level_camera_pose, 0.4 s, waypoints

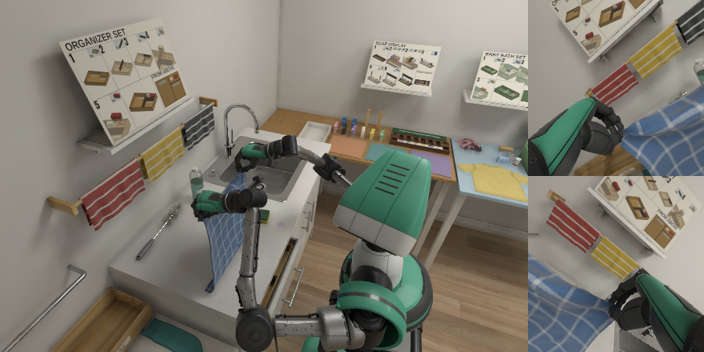R -76 669 954, -39 91 16, -84 -42 34, 0, tips 16 43 122, 23 56 124, 6 54 124, -10 43 56, -22 42 51. L -181 666 702, -39 91 15, 85 41 -33, 0, tips 16 -43 122, 23 -55 124, 6 -53 123, -11 -43 56, -22 -42 51. Base. Camera 1164, 1 59 81, 100 -1 0
R481667488461591516416458534000t500500500i500500500m500500500r500500500l500500500 L455667425461591515585541467000t500500500i500500500m500500500r500500500l500500500 B500500500

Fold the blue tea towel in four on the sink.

Rt500509497i499494498m500495498 Lt501490496i499506498m500503498
